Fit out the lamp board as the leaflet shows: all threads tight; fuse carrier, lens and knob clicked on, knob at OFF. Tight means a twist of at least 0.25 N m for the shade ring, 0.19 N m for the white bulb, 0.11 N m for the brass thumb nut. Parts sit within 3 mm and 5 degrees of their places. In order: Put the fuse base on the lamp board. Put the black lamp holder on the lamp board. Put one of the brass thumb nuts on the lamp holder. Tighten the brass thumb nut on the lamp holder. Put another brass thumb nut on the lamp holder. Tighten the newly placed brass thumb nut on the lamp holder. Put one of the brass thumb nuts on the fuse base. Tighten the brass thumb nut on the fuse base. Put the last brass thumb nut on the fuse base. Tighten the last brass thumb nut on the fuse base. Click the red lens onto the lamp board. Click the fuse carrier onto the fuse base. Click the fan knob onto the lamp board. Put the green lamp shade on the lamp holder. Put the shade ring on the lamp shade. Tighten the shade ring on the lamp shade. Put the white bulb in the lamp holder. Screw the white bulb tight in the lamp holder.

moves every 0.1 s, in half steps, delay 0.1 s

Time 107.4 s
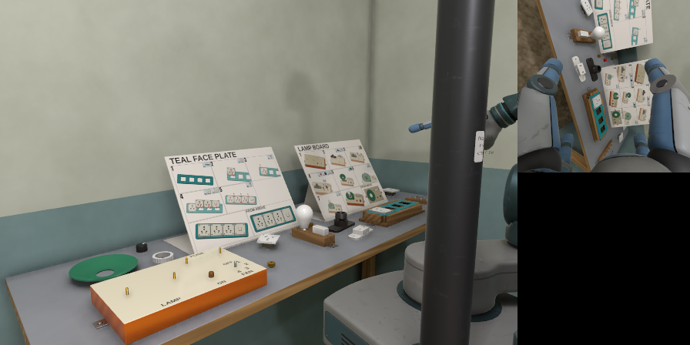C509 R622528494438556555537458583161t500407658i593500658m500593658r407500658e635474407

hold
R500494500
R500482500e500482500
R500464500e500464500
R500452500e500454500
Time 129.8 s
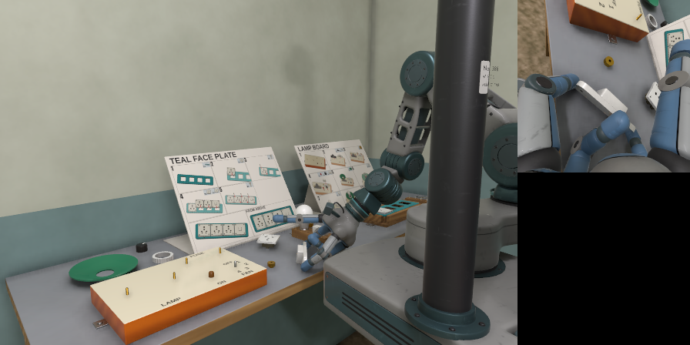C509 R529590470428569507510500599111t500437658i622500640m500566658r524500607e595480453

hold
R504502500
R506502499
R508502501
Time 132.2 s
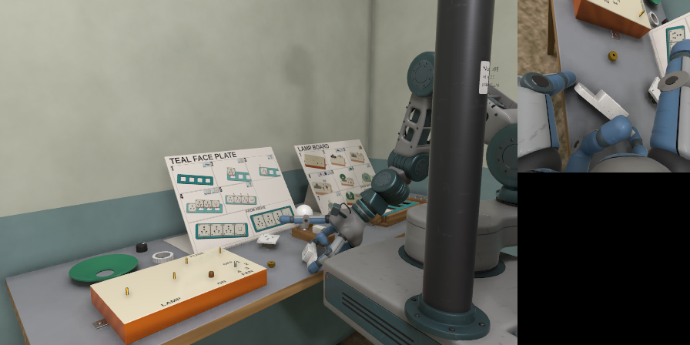C509 R534591470428569507510500599125t500428656i622500640m500572658r524500599e599481452

Rt500496501m500503500
Rt500498501
Rt500499501m500502500
hold
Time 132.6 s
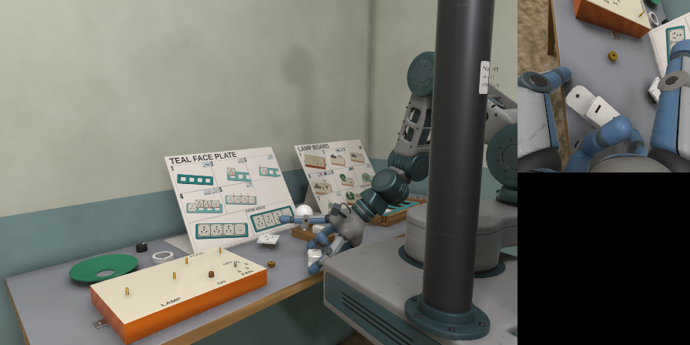C509 R534591470428569507510500599136t500422657i622500640m500577657r524500599e599481452

Rm500502500
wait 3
R500490500
R500476500
R500458500501494494500
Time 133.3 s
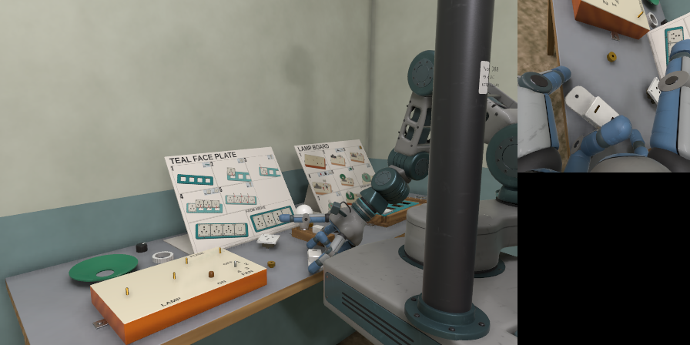C509 R534589470428569507510500599138t500421657i622500640m500579657r524500599e599480451

R498444500503488490500
R500436500506482481500
R502432502507476473500
R500434504509470467500
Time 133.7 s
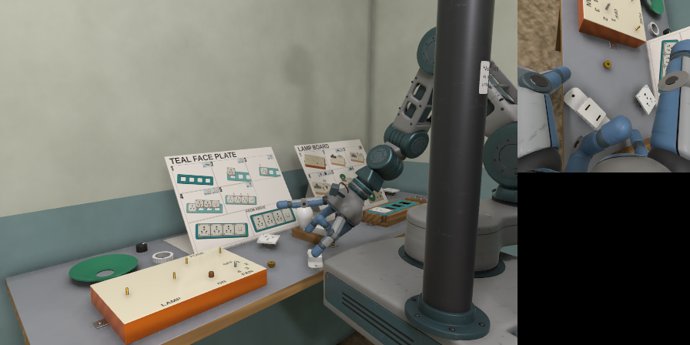C509 R534579470433574504502497600138t500421657i622500640m500579657r524500599e601470443

R500440504511470467500
R500454504509474471500
R500470502507480475500
R498486502505488485500
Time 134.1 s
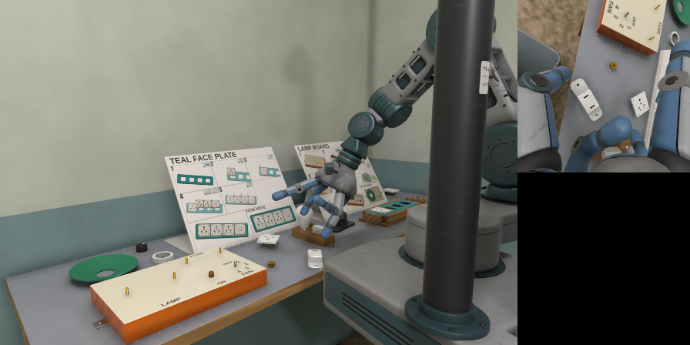C509 R535566470453588497478492597138t500421657i622500640m500579657r524500599e601461435

hold
R500498500
hold
Rr499500500
Rt500497501i496500504m500502501r494500518
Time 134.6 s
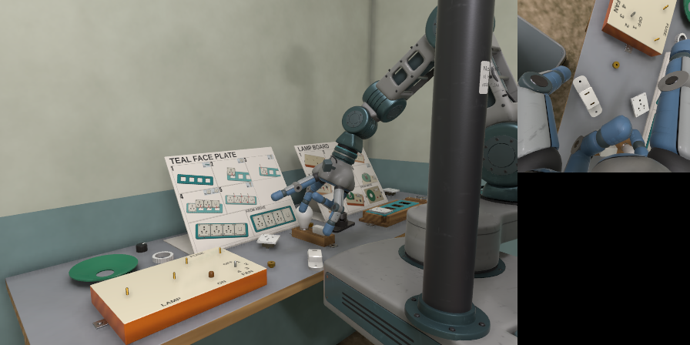C509 R535565470457590497475492596138t500421657i622500640m500579657r524500599e600460434

Rt500493501i487500510m500507501r466500551
Rt500489500i478500514m500512500r421500562
Rt500489499i476500513m500512499r394500541
Ri483500509r419500516
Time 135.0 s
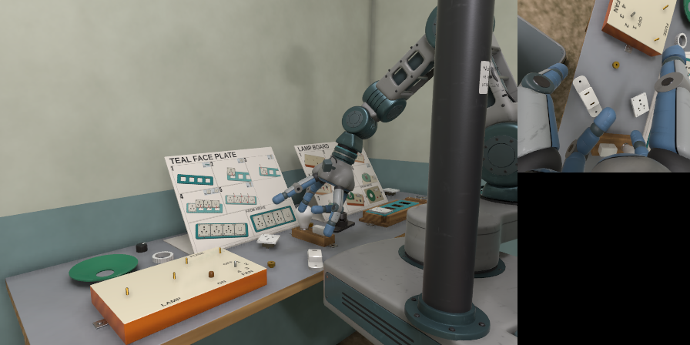C509 R535565470457590497475492596148t500416658i615500646m500583658r510500631e600460434

Ri491500504m500504500r447500495
hold
hold
R498500500503492492500t500506500i493500500m500493500r502500498
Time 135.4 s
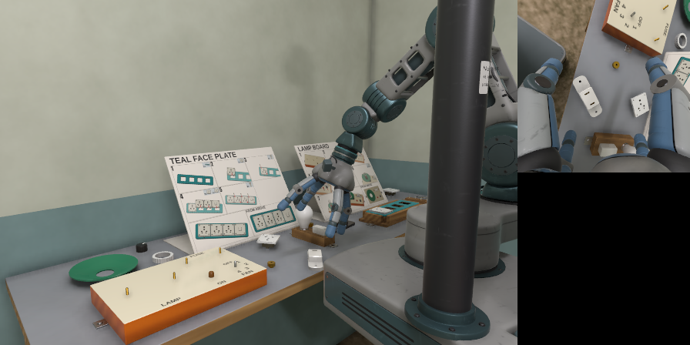C509 R535565470457590497475492596161t500407657i594500657m500594657r411500659e600460434

R498500500508484481500t500513500i488500500m500488500r511500499
R498500500511476471500t500513501i488500500m500488500r512500500
R498498500512470465500t500513500i489500500m500489500r512500500
R496498500512466463500t500512500i489500500m500489500r512500500
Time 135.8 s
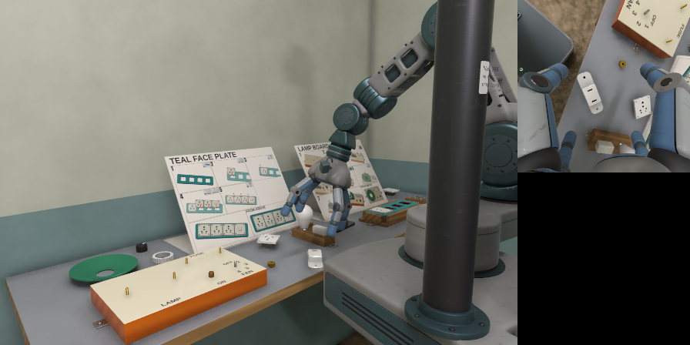C509 R535565470469595497463491593146t500418657i583500658m500583658r418500658e597459434

R496500500510466463500t500511500i489500500m500489500r512500500
R496500498507472467500t500512500i489500500m500489500r511500500
R498500500503480476500t500512500i489500500m500489500r512500500
R498500500503488488500t500512500i489500500m500489500r512500500
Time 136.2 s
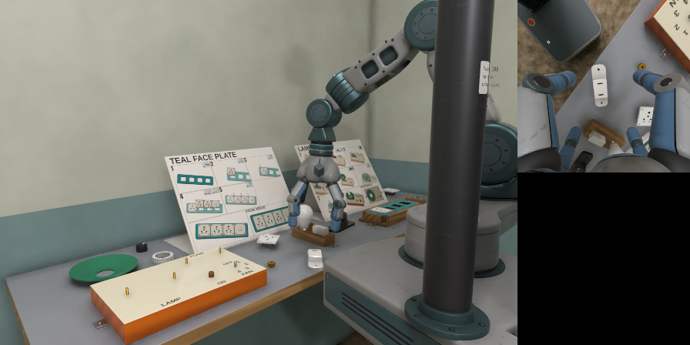C509 R535565470494600499441497581119t500433658i571500658m500571658r431500658e588460436

R500500500502496496500t500512500i489500500m500489500r512500500
Rt500512500i489500500m500489500r512500500
Rt500511500i488500500m500489500r512500500
Rt500505500i488500500m500488500r511500500
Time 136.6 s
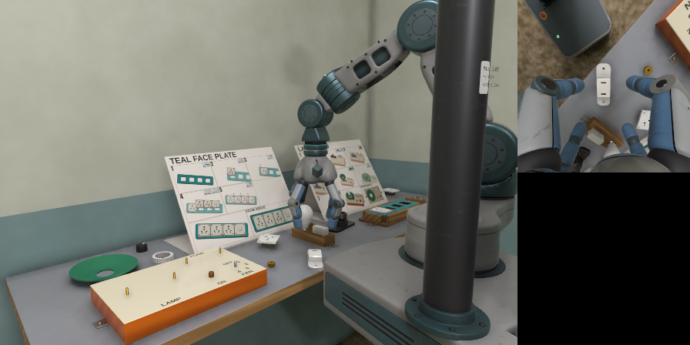C509 R535565470500600500437500578091t500449658i558500658m500558658r445500658e585460437

Rt500503500i495500500m500494500r505500500
R500518500i494500500m500494500r504500500
R500544500t500503499i496500499m500496499r504500499
R502566500t500508498i488500497m500489497r512500497e473526515
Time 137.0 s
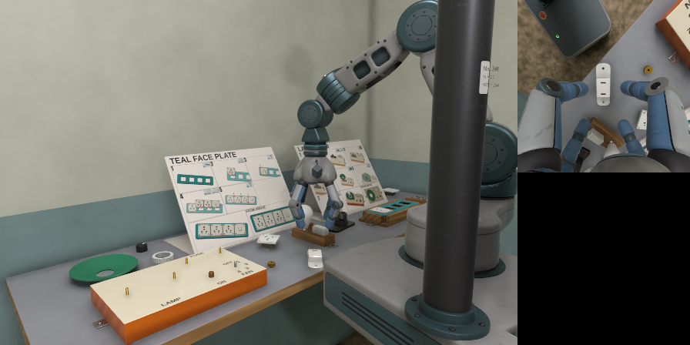C509 R535567470500600500437500578075t500455658i548500658m500548658r454500658e585460437

R502574500t500501500i498500500m500498500r501500500
R502568498t500498501r497500501
R500556500
R500544500500500500500
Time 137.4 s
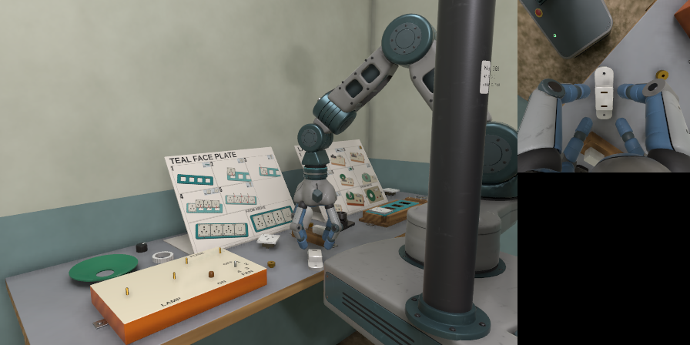C509 R535580470500600500437500578065t500459657i542500657m500542657r460500657e578466441

R502534500r499500500
R500522500
hold
hold
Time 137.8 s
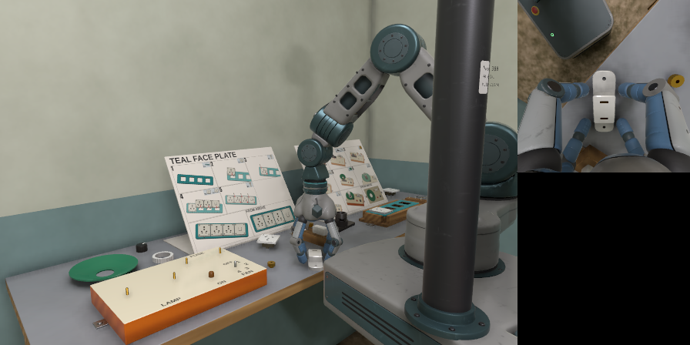C509 R535589470500600500437500578069t500456658i544500658m500544658r456500658e574469444

Rt500502500i498500500m500498500r502500500
R500500500t500511500i489500500m500489500r512500500
Rt500508498i488500497m500488497r512500497
Rt500504500i495500500m500495500r505500500
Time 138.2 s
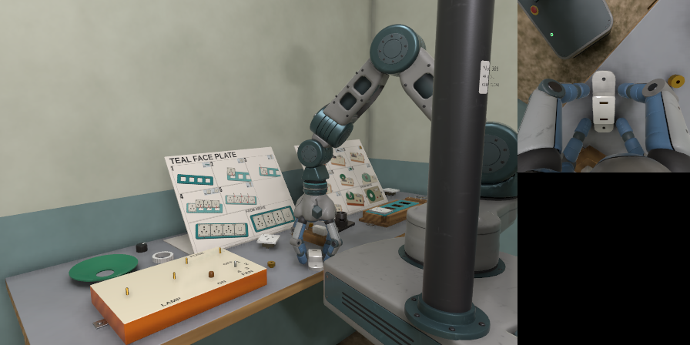C509 R535589470500600500437500578063t500459658i541500658m500541658r459500658e574469444

Rt500503499i496500499m500496499r504500499
Rt500514495i481500493m500481493r520500493
Rt500524490i466500484m500466484r534500484
Rt500526488i461500479m500461479r539500479
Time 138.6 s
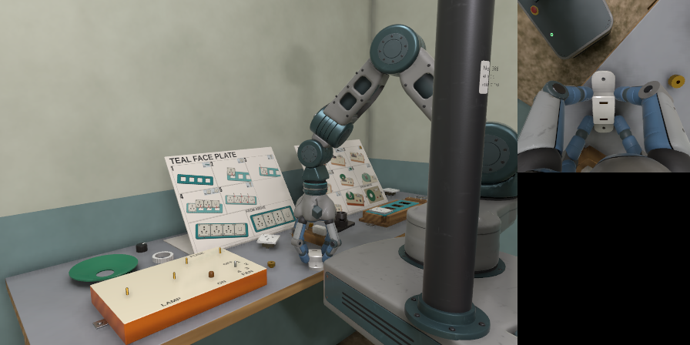C509 R535589470500600500437500578050t500465657i534500657m500535657r466500657e574469444

Ri463500479
Rt500524489i464500480r536500480
Rt500523490m500464481
Ri465500481r535500481
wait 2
R500496500
R500490500t500522491i466500482m500465482r534500482
R492480497
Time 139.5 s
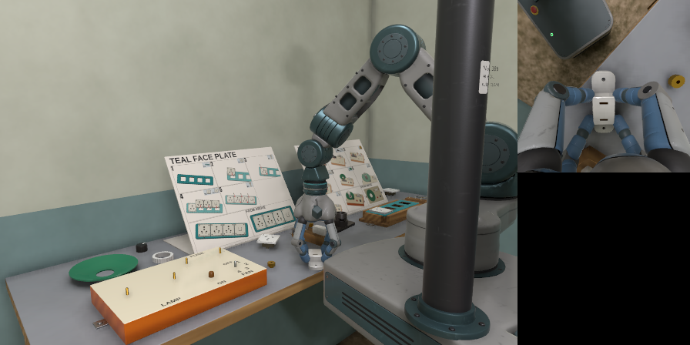C509 R535589470500600500437500578047t500467656i533500656m500533656r468500656e574469444

R481468492502502500500
R462458486507508505500
R444454480513516511500
R425454472520524520500
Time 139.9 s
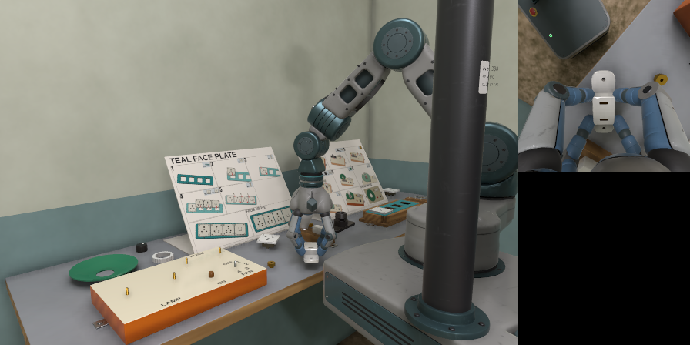C509 R531583469499600502439498579047t500467656i533500656m500533656r468500656e575466441

R412456465525530532500
R404456462520536536500
R397456458510538535500
R387460459494540523500t500521491i467500483m500466482e455500497
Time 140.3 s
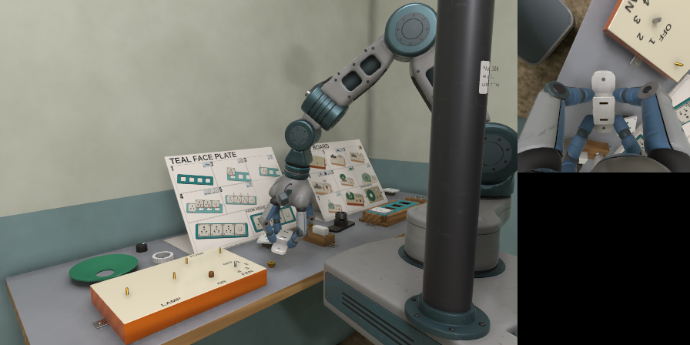C509 R515574463484597518456477587047t500467656i533500656m500533656r468500656e575463432

R385464460476542502500
R384468464466540485500
R384470464465536473500
R398474466473530473500
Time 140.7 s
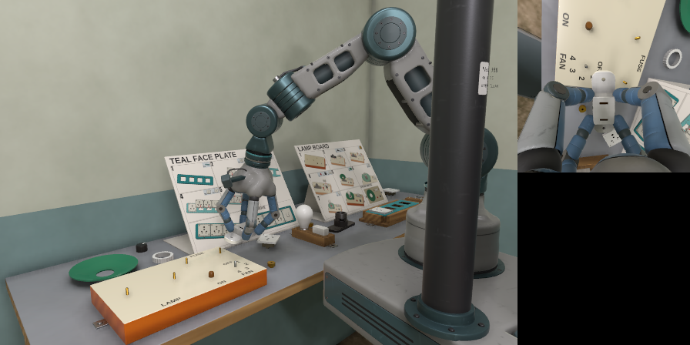C509 R488565454483598513491486598047t500467656i533500656m500533656r468500656e561465434

R419482476484520478500
R454490487493510489500t500522491i466500482m500465481
R483496496498504496500
R498498498
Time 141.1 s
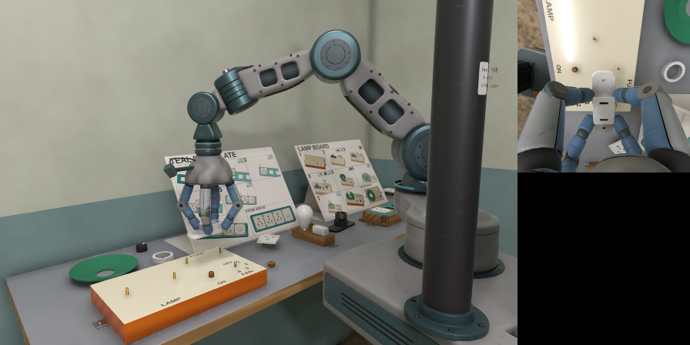C509 R471561448500600500506500600047t500467656i533500656m500533656r468500656e539473439

hold
hold
R495510509
R484528520500502502500
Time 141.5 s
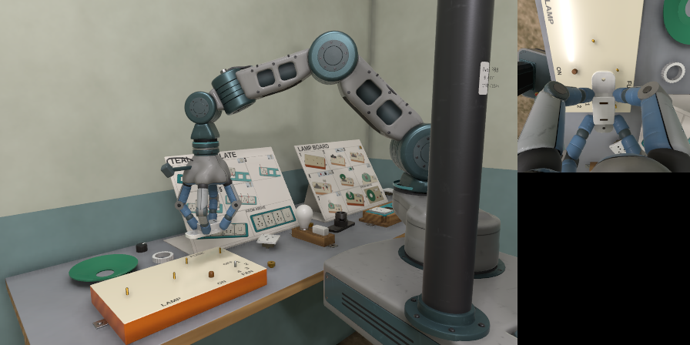C509 R471561448500600500506500600047t500467656i533500656m500533656r468500656e539473439

R474542525
R474548525500502500500
R482546518
R493542509500502502500
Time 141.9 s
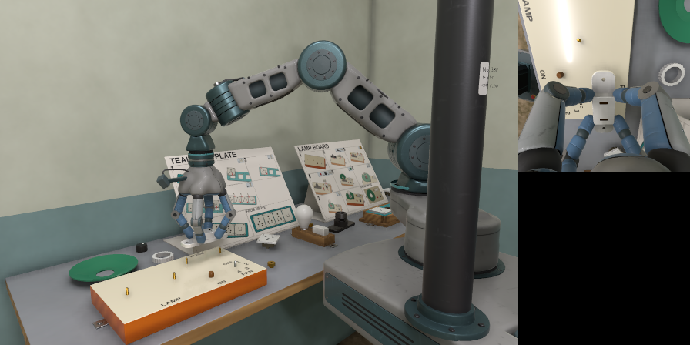C509 R466569452500600500507500600047t500467656i533500656m500533656r468500656e533478442

R500534502
R502526500e498520502
R500522500e496516500
R500518500
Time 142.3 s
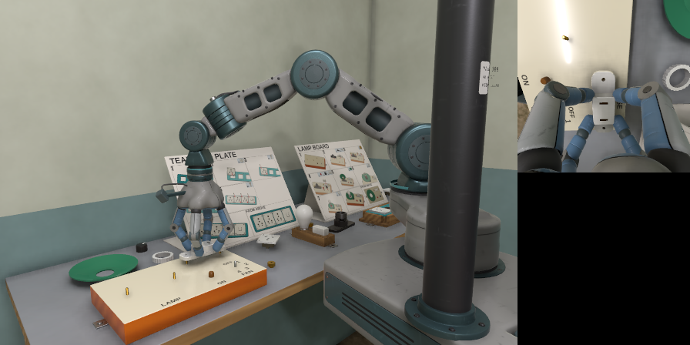C509 R466577453500600500508500600047t500467656i533500656m500533656r468500656e531482443

R498512500
hold
hold
R500502500t500515494i476500489m500475488r525500488
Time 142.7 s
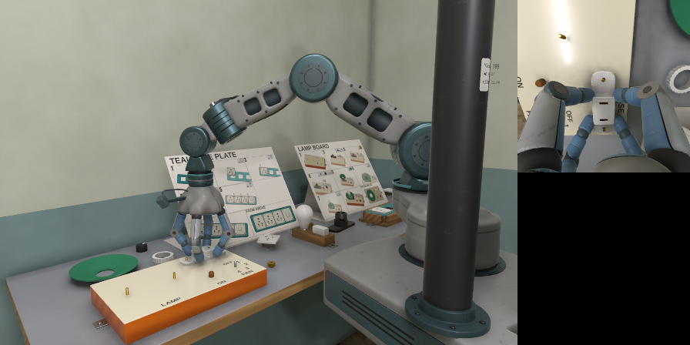C509 R466579453499600500508500600047t500467656i533500656m500533656r468500656e530483443

Rt500504499i493500498m500492498r508500498
Rt500499500i501500500m500501500r499500500
Rt500497500i503500500m500503500r497500500
Rt500495500i505500500m500506500r494500500
Rt500492500i508500500m500508500r491500500
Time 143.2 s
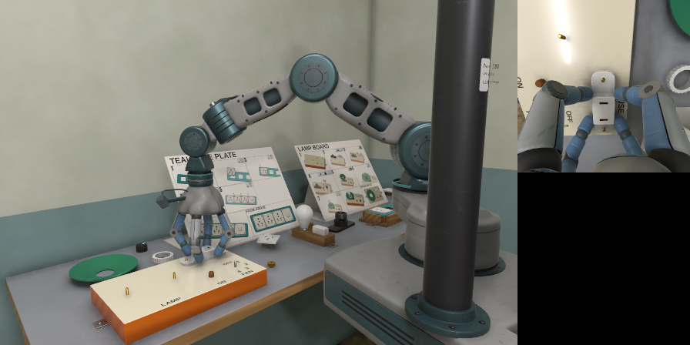C509 R465579453499600500508500600053t500464656i536500657m500536657r464500657e530483443

Rt500492501i508500501m500508501r491500501
Rt500496501i505500501m500504501r495500501
hold
hold
Rr501500500
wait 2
R502486502i498500499m500498499r502500499
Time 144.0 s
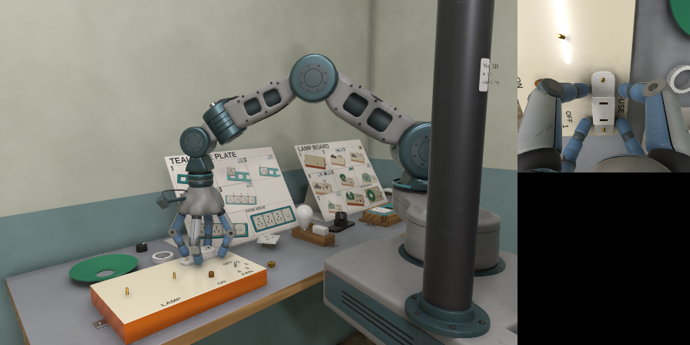C509 R466580453499600500508500600068t500456657i543500658m500544658r456500658e530483443

R511472505500500502500t500504499i493500498m500493498r507500498
R538458518507500511500t500499500i499500500m500499500r501500500
R570448533514498523500t500500501
R593448545526498534500t500499501
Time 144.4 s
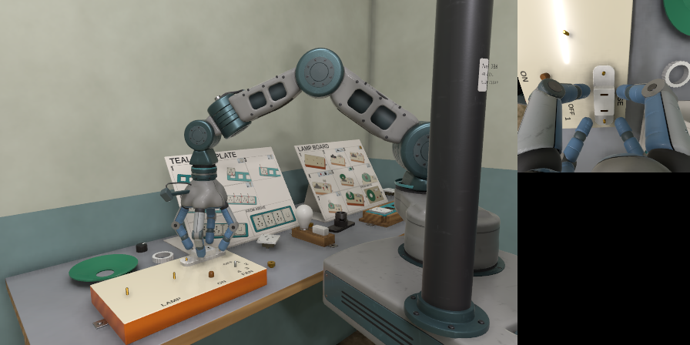C509 R468575455496600502508498600063t500458657i540500656m500540657r460500657e536478442

R602456550536498540500
R604466556542498538500
R603472562543500532500
R600482570538500516500e587480469
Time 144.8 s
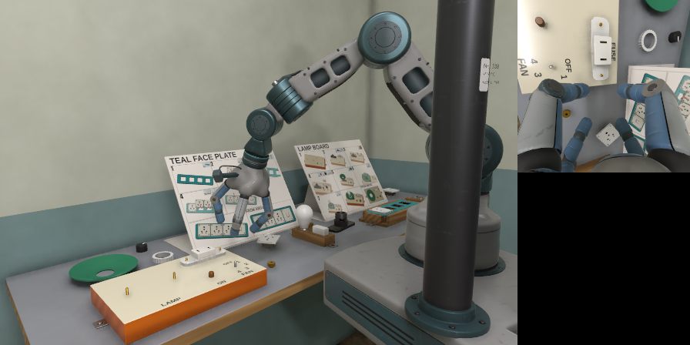C509 R489565466469592525510477597066t500457658i542500657m500542658r458500657e566465434

R596488574528502501500
R593492579519502492500
R591492581515504486500
R593494581512504483500
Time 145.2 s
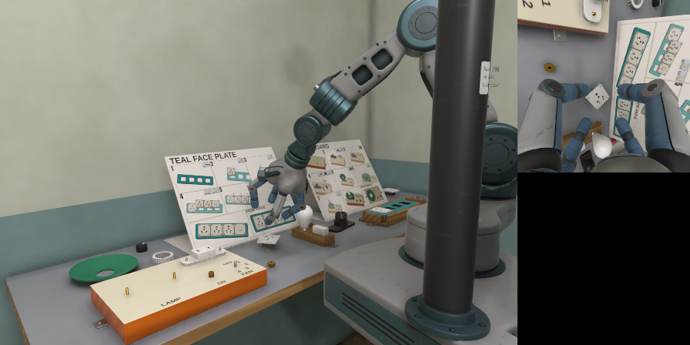C509 R510561482465582545512456589066t500457658i542500657m500542658r458500657e581461430

R593494579510502483500
R593494579508502483500
R593492581506504483500
R591494581498502480500
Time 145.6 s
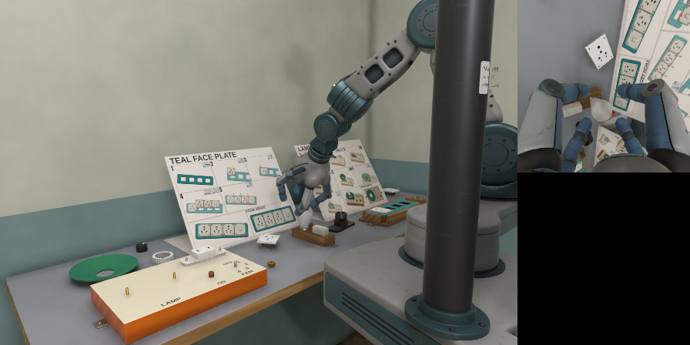C509 R530560500475582552507448585066t500457658i542500657m500542658r458500657e588459433

R587494583486502477500
R584498590467500477500
R580504594451500477500e496532593
R577510601444498482500e487554626
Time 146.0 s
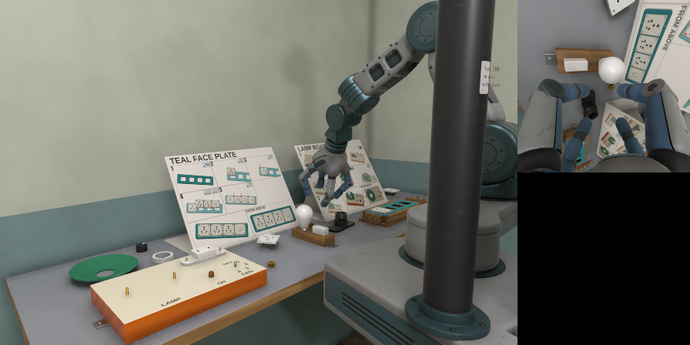C509 R549559517489590542500458591066t500457658i542500657m500542658r458500657e592460442

R569516599444498486500e480570641
R555518583459498490500
R538518558473500495500
R519508528
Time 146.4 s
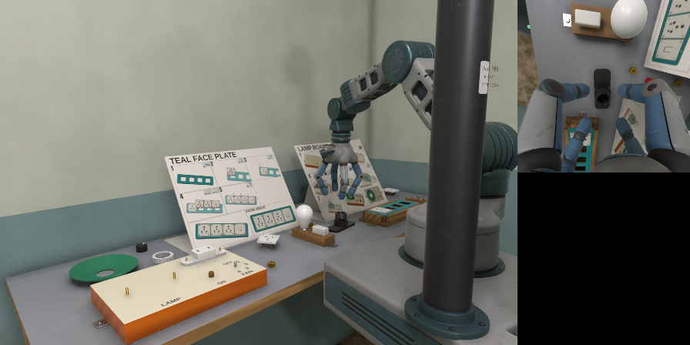C509 R564562536499600505495495600066t500457658i542500657m500542658r458500657e589473468

R505504510
R500500500500500500500
R500500500500500500500
hold
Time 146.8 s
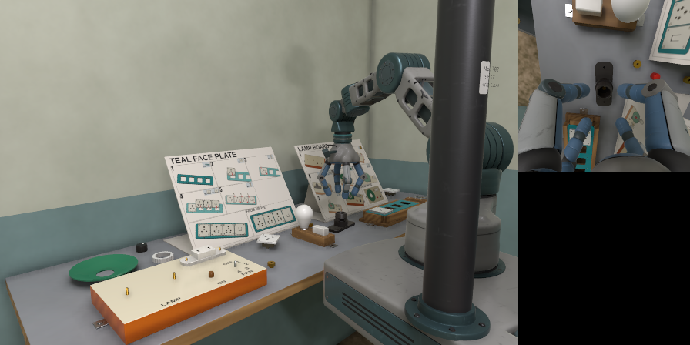C509 R567563540500600500496500600066t500457658i542500657m500542658r458500657e588477474

hold
hold
R500528500
R498558502
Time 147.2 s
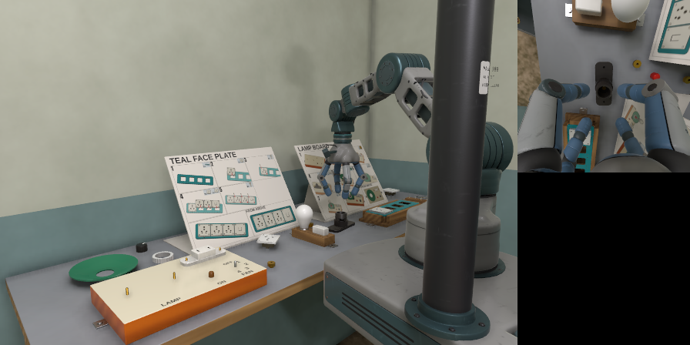C509 R567563540500600500496500600066t500457658i542500657m500542658r458500657e588477474

R498576502
R500576502
R500566500
R500552498
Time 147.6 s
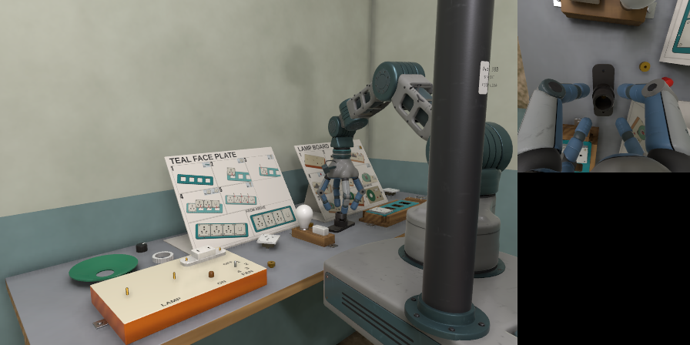C509 R567578540500600500496500600066t500457658i542500657m500542658r458500657e587482478

R500540498
R500532500
R500518502
R500506500
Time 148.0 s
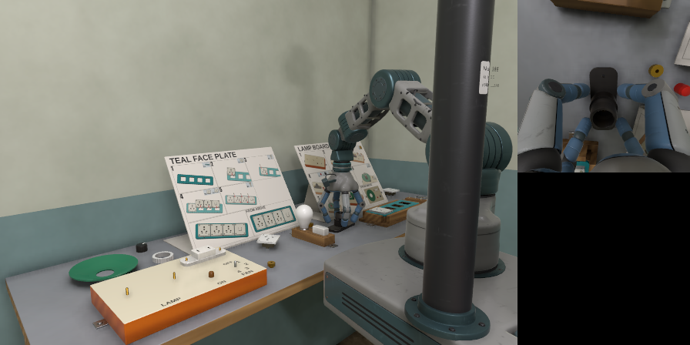C509 R567587540500600500496500600066t500457658i542500657m500542658r458500657e586486481

hold
hold
Rt500507500i494500500m500494500r506500500
Rt500513500i488500500m500488500r512500500
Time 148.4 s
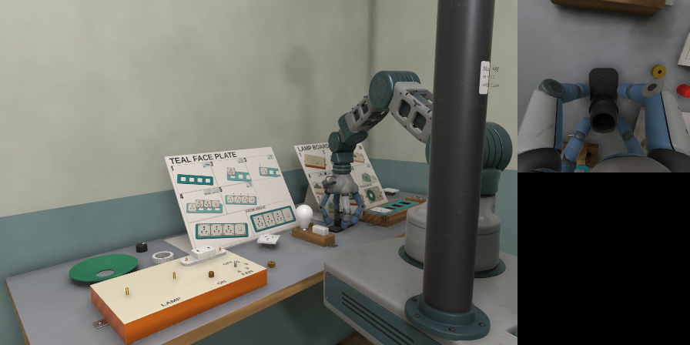C509 R567588540500600500496500600066t500457658i542500657m500542658r458500657e586486481

Rt500512500i488500500m500488500r512500500
Rt500507498i489500497m500489497r511500497
Rt500503500i496500500m500496500r504500500
Rt500506498i493500498m500492497r508500497
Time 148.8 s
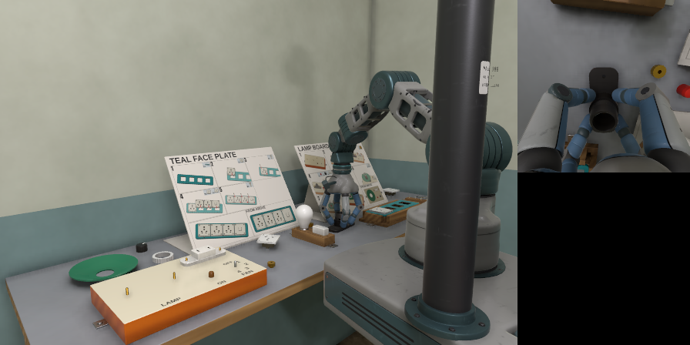C509 R567588540500600500496500600043t500469657i530500657m500531657r469500657e586486481

Rt500512495i484500494m500483493r517500493
Rt500517492i476500488m500474488r526500488
Rt500514494i479500490m500477490r522500490
Ri480500491m500478490r521500491
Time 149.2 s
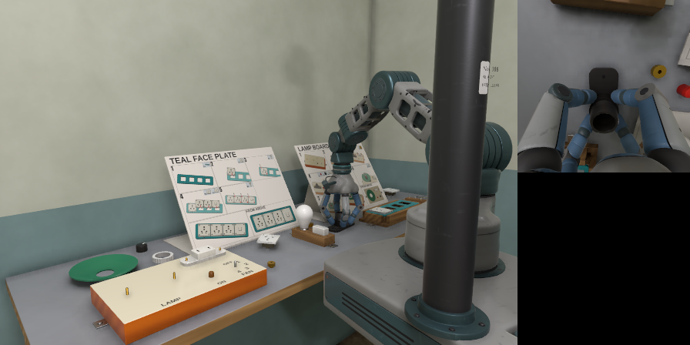C509 R567588540500600500496500600040t500472657i529500657m500530657r470500657e586486481

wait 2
R500492500
R500484498
R497472486502500500500
R495462472506500499500e510468461
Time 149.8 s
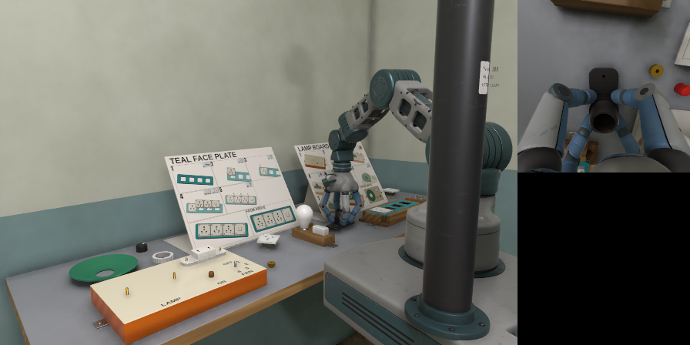C509 R567586540500600500496500600040t500471657i529500657m500530657r470500657e586486480

R491448453520502502500
R489442433533502505500
R485438415547500507500
R482436405555500508500
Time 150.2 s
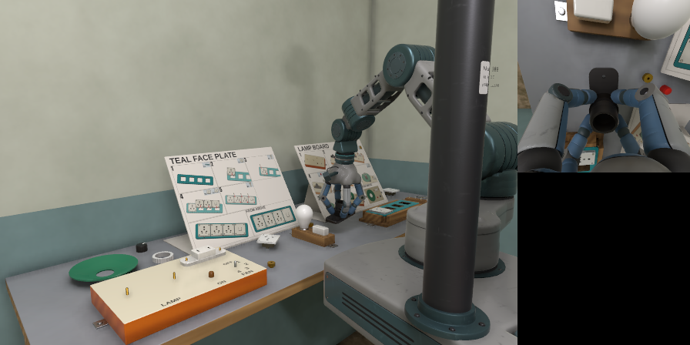C509 R565575529498598519497481598040t500472657i529500657m500530657r470500657e590474465

R477436396555502510500
R469442393547500511500
R453452398528498513500
R438464404505498514500
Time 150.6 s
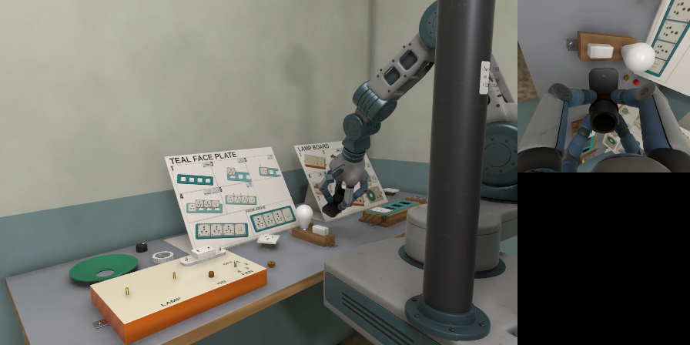C509 R558561508490584554500446584040t500471657i529500657m500530657r470500657e596459434

R420480412493498513500
R409492417490496515500e488502479
R402502424490496517500e477502490
R400506426490496517500e468502503
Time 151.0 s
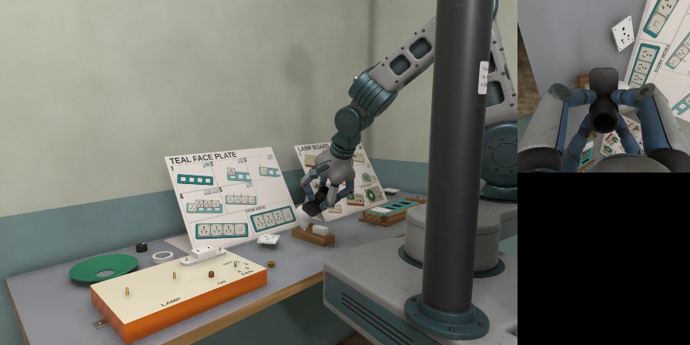C509 R544557492482583553504447585040t500471657i529500657m500530657r470500657e598456424

R396508430488496517500e461500514
R398508430488496517500e457500516
R400506430488496517500e453502517
R400506430488496515500e449504513
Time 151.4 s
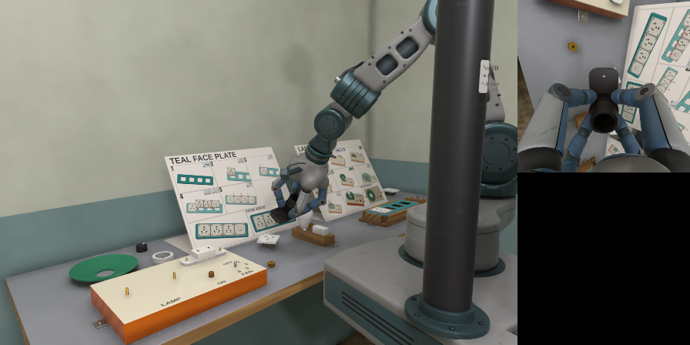C509 R519559474468584545509456589040t500471657i529500657m500530657r470500657e590456426

R398506430486496516500e443506512
R400506428486494516500
R400506430487494513500
R400506428485496512500
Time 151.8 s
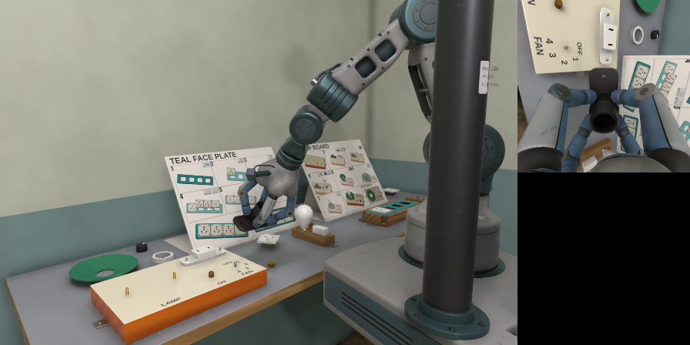C509 R497560459458584535511466593040t500471657i529500657m500530657r470500657e578458428

R400504428483496506500
R402502428477498496500
R402500428472498479500
R400498428468498461500
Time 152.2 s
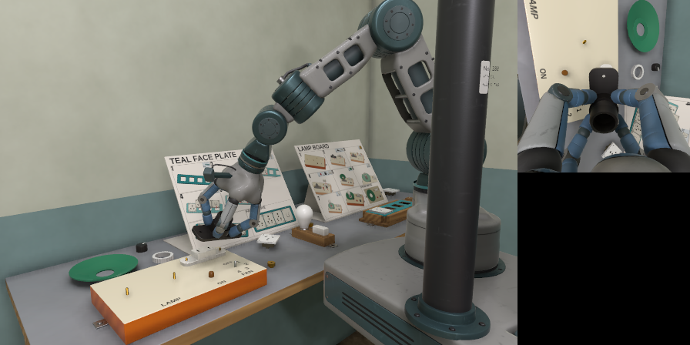C509 R475561443458588522510480598040t500471657i529500657m500530657r470500657e563461428

R400498428471500449500
R404498427474500446500
R421498438484500459500
R445500457491500475500
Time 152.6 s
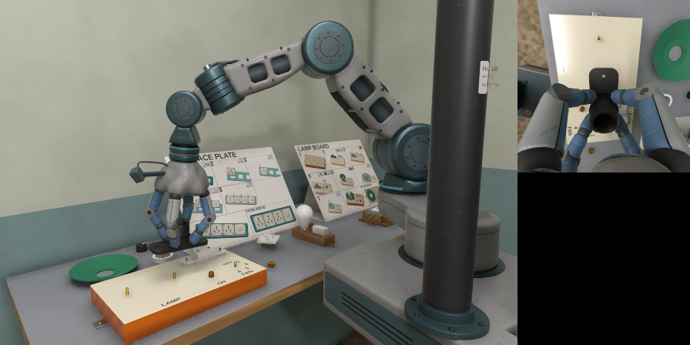C509 R455561427492600502506498600040t500472657i529500657m500530657r470500657e533470430

R473498477497500488500
hold
hold
hold
